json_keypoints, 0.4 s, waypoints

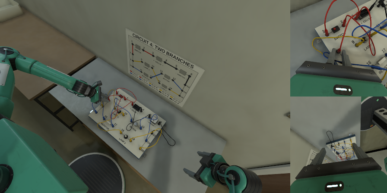R 475 -427 256, 8 45 -89, -99 17 0, 90. L 529 199 54, 46 -40 -79, -67 -74 -2, 22. Base. Camera 262 -276 898, 45 28 -84, 61 -79 6
{"right": {"points": [465.9, -481.8, 362.1, 529.6, -436.8, 255.4, 420.8, -417.9, 255.6]}, "left": {"points": [474.0, 247.3, 149.5, 515.0, 183.9, 54.0, 542.9, 214.6, 54.6]}, "base": [0.0, 0.0, 0.000]}

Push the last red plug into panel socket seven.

{"right": {"points": [465.8, -481.5, 361.9, 529.4, -436.5, 255.3, 420.7, -417.6, 255.4]}, "left": {"points": [470.2, 249.8, 155.8, 511.2, 186.5, 60.2, 539.3, 217.2, 60.9]}, "base": [0.0, 0.1, 0.000]}
